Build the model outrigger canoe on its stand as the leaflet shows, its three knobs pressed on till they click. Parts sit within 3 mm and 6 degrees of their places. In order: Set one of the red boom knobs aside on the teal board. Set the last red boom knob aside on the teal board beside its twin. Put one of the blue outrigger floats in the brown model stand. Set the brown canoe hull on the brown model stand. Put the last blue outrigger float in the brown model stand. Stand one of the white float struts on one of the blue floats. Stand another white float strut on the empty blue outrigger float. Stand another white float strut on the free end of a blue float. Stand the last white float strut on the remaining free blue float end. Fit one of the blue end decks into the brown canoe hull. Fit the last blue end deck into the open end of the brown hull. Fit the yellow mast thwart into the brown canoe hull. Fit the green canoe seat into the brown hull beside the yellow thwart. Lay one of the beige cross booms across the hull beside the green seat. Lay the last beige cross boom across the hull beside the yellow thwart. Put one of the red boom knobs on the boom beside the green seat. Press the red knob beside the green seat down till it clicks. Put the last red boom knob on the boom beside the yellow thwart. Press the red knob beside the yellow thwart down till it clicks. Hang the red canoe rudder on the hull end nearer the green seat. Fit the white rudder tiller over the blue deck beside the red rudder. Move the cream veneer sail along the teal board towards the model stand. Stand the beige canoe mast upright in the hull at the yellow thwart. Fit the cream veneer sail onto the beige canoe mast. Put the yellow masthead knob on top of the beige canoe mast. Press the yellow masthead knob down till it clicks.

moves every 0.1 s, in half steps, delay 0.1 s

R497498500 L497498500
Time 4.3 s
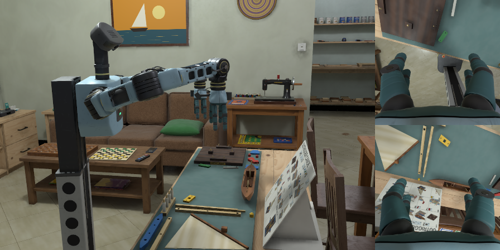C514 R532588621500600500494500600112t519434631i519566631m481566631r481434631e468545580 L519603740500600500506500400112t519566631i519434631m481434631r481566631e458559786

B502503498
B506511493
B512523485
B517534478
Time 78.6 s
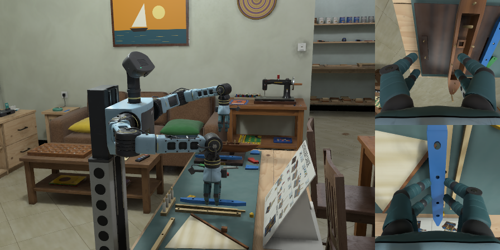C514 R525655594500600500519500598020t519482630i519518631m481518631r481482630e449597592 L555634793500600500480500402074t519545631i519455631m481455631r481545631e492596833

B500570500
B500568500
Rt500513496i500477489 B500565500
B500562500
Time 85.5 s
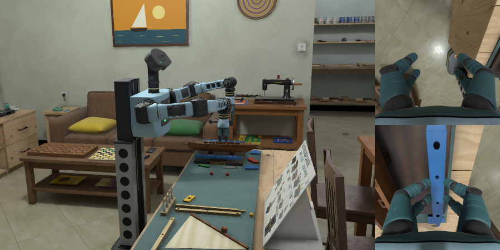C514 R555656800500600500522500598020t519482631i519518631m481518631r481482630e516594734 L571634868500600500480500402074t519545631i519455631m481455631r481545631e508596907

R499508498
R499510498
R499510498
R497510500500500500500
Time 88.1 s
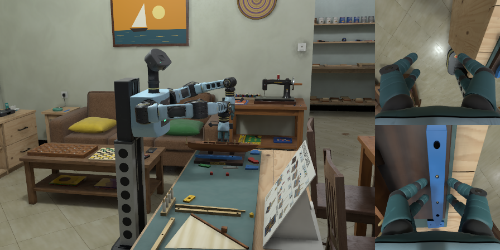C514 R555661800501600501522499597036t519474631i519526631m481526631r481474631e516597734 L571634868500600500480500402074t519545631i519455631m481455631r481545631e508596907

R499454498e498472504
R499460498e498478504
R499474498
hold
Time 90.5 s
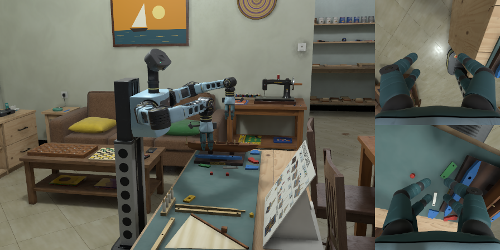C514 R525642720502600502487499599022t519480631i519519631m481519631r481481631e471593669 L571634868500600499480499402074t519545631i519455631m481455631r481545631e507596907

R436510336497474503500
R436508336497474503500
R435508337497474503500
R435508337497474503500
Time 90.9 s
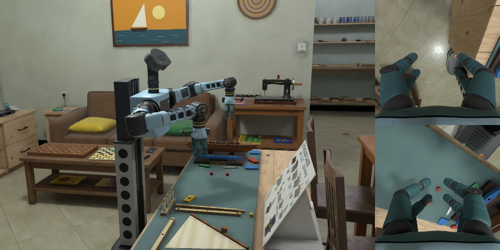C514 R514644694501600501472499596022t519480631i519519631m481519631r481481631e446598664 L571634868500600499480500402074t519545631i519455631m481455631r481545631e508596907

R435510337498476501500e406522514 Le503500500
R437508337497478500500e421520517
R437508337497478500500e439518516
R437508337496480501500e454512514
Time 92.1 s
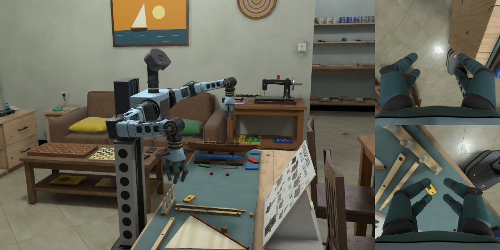C514 R489648629500600501446499584023t519480631i519519631m481519631r481481631e424602668 L571634867500600500480500402074t519545631i519455631m481455631r481545631e508596907

hold
hold
hold
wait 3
R500498503
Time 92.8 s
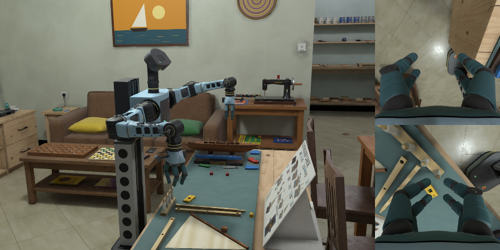C514 R489650628500600500446500584023t519480631i519519631m481519631r481481631e424602669 L571634867500600500480500402074t519545631i519455631m481455631r481545631e508596907

hold
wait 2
R497524503
R497548503
R495562504498498501500
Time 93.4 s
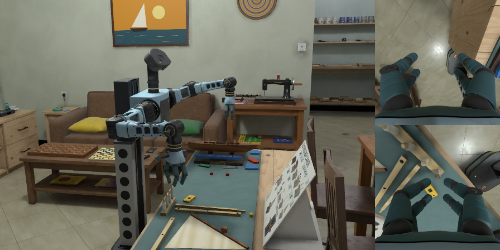C514 R489651628500600500446500584023t519480631i519519631m481519631r481481631e424602669 L571634868500600500480500402074t519545631i519455631m481455631r481545631e508596907

R497560503
R497548503
R500532503
R498518501
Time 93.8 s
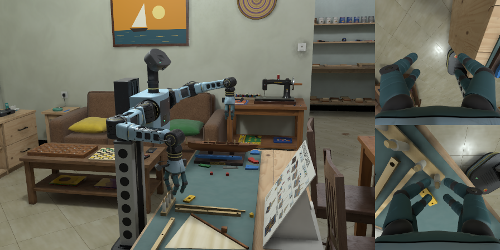C514 R488661628499600500446500584023t519480631i519519631m481519631r481481631e424602669 L571634867500600500480500402074t519545631i519455631m481455631r481545631e508596907

hold
hold
hold
hold
hold
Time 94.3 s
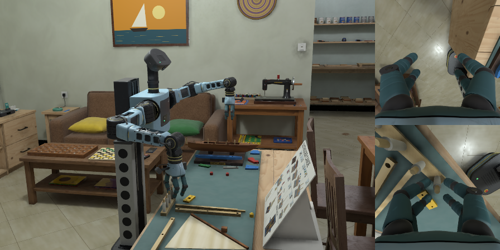C514 R488663628500600500445500584023t519480631i519519631m481519631r481481631e424602669 L571634868500600500480500402074t519545631i519455631m481455631r481545631e508596907

hold
Rt500505500i500495500m500495500r500505500
hold
Ri500495500m500495500
Rt500505500i500495500m500495500r500505500
Rt500502500i500496499m500496499r500504499
Rt500506498i500491497m500491497r500509497
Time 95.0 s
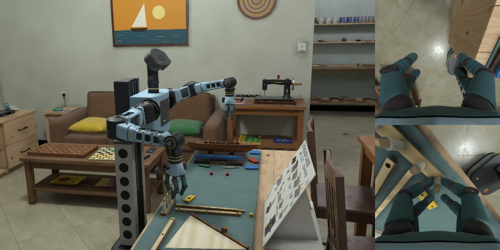C514 R488663628500600500445500584011t519486631i519514631m481513631r481486631e424602669 L571634867500600500480500402074t519545631i519455631m481455631r481545631e508596907

Rt500508497i500486494m500488495r500512495
hold
Rt500509497m500492497r500507497
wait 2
Rt500508497i500487495
R498490501
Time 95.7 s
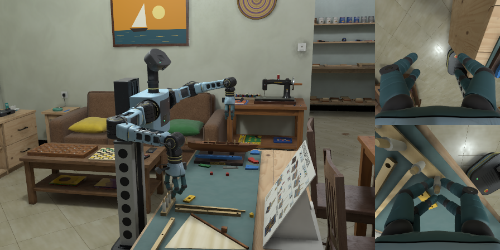C514 R488663628500600500445500584008t519488631i519512631m481506629r481494628e424602669 L571634867500600500480500402074t519545631i519455631m481455631r481545631e508596907

R498474501
R500458503t500507497i500488495m500495498r500505498
R500450503e503506500
R504446520
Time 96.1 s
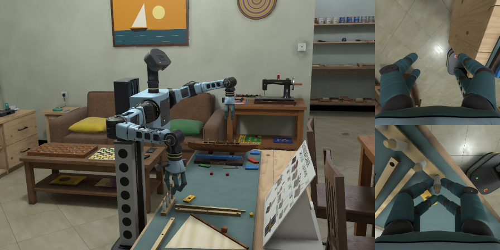C514 R488659628500600500445500584008t519488631i519512631m481506629r481493628e423602669 L571634867500600500480500402074t519545631i519455631m481455631r481545631e508596907

R513446548
R525454588
R537466625
R543478651502502499500
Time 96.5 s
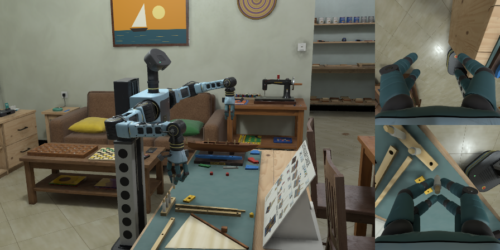C514 R492651637500600499445501584008t519488631i519512631m481506629r481493629e422603669 L571634867500600500480500402074t519545631i519455631m481455631r481545631e508596907

R547486666
R548488670
R549490671
R549490671
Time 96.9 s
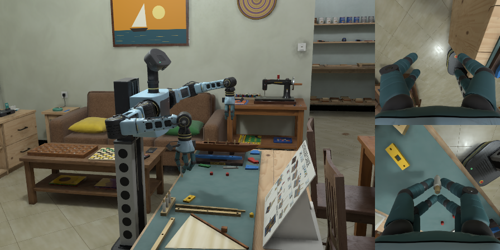C514 R500648663500600498446501584008t519488631i519512631m481506629r481493629e423602669 L571634868500600500480500402074t519545631i519455631m481455631r481545631e508596907

R547490673
R547490673
R549488674
R550490673e640474498
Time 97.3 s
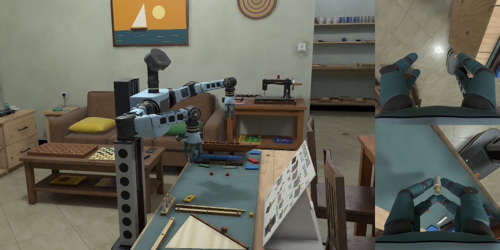C514 R509646690500600498446502584008t519488631i519512631m481506629r481493629e435600666 L571634868500600500480500402074t519545631i519455631m481455631r481545631e508596907

R550490673e651464509
R549490671503502500500e664462527
R546488671e666460546
R546488668
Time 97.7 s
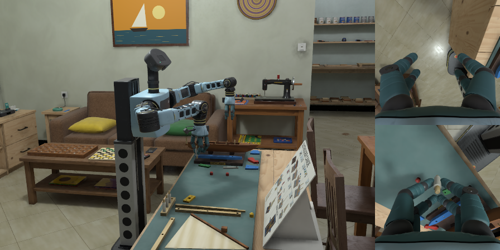C514 R518644718500600499447501585008t519488631i519512631m481506629r481493629e459595666 L571634868500600500480500402074t519545631i519455631m481455631r481545631e508596907

R544490662
R539496643
R530508617
R520520582
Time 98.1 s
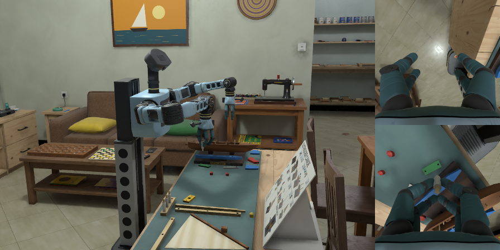C514 R526643743500600498447501585008t519488631i519512631m481506629r481493629e485589676 L571634868500600500480500402074t519545631i519455631m481455631r481545631e508596907

R511526548
R503524523
hold
hold
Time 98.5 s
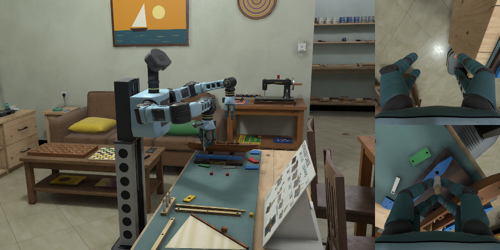C514 R528647751500600499447500585008t519488631i519512631m481506629r481493629e494590683 L571634868500600500480500402074t519545631i519455631m481455631r481545631e507596907

R499502498
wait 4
R497500497
hold
hold
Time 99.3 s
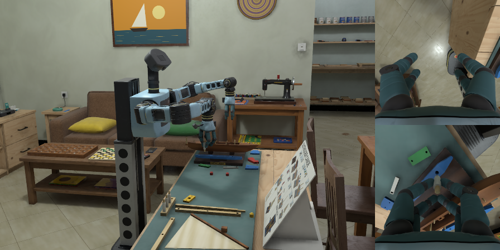C514 R528647751500600500447500585008t519488631i519512631m481506629r481493629e494591683 L571634868500600500480500402074t519545631i519455631m481455631r481545631e507596907

hold
R496512495e497500497
R495524494501500502500e497506497
R495524494e497504497
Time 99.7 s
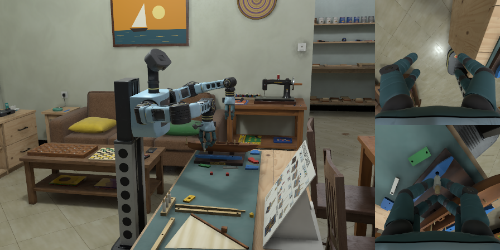C514 R528649751500600500447500585008t519488631i519512631m481506629r481493629e493591683 L571634868500600500480500402074t519545631i519455631m481455631r481545631e507596907

Re499504498
hold
hold
hold
hold
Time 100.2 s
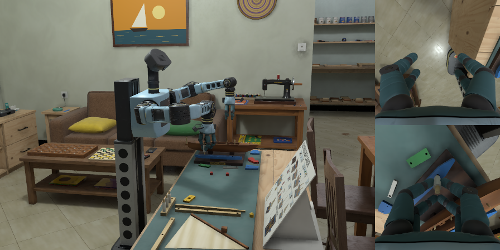C514 R528651750499600500447499585008t519488631i519512631m481506629r481493629e493591682 L571634868500600500480500402074t519545631i519455631m481455631r481545631e507596907

hold
R497500500
R498502501502500499500
R498506501
R498510501
R497514500
R497514500
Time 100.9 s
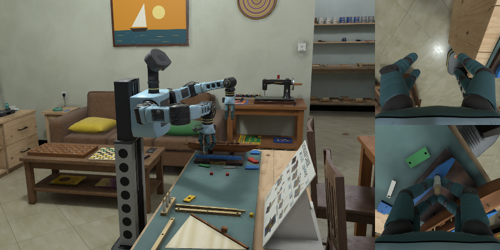C514 R528652751500600501447499585008t519488631i519512631m481506629r481493629e493592682 L571634868500600500480500402074t519545631i519455631m481455631r481545631e507596907

R497514500
R497514500
R499512498
hold
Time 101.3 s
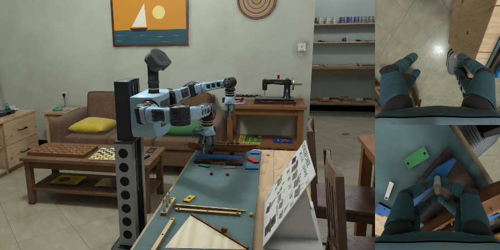C514 R528655751500600501447499585008t519488631i519512631m481506629r481493629e493593682 L571634868500600500480500402074t519545631i519455631m481455631r481545631e507596907

hold
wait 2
Rt500504499i500493498m500497499r500503499
Rt500499500i500499500m500499500r500499500
Rt500498500i500502500m500502500r500498500
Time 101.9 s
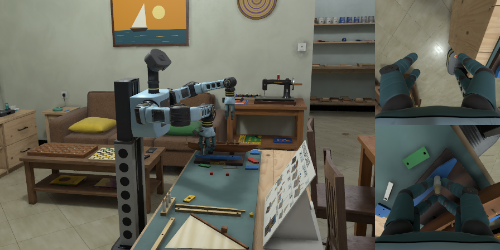C514 R528655751500600501447499585008t519488631i519512631m481506629r481493629e493593682 L571634868500600500480500402074t519545631i519455631m481455631r481545631e507596907

Rt500496500i500504500m500504500r500496500
Rt500494500i500506500m500509501r500493501
Rm500509501r500492501
Rt500497500m500508501r500493501
